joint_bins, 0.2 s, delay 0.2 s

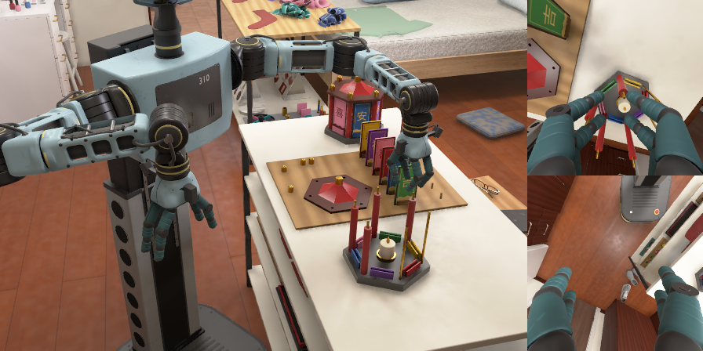R joints 118 72 -103 123 105 -97 -40, 386 -276 314, 0 0 -100, 0 100 0, 112, tips 19 -66 131, 19 66 131, -19 66 131, -19 -66 131. L joints 86 57 -87 86 -93 89 14, 527 331 208, 1 1 -100, 97 -26 1, 28, tips 19 22 131, 19 -22 131, -19 -22 131, -19 21 131. Torso joints 734. Base. Camera 1118 -829 979, -58 63 -51, 74 68 -1

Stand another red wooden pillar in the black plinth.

128 128 128 128 128 128 128 255 128 128 128 128 128 128 128 128 128 128 128 128 125 152 129 134 127 128 111 64 128 128 128 128 128 128 128 128 128 128 128 128 128 128 128 128
